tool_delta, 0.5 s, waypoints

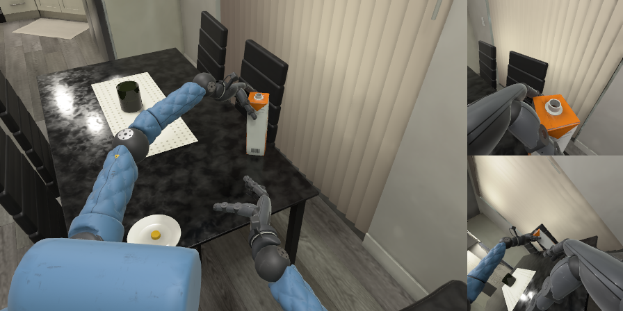R -2 644 623, -75 14 65, 66 3 75, 96, tips 17 -12 122, 29 104 124, 6 106 124, -18 106 121. L 71 644 1038, 69 71 -11, -16 0 -99, 96, tips 17 11 122, 29 -101 125, 6 -105 125, -13 -40 66. Camera 1578, 0 64 77, 100 1 0

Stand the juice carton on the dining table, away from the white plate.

R500500500500500500499t500500500i500502499m500501500r500499500 L500500452t500500500i501497499m500500500r500500500
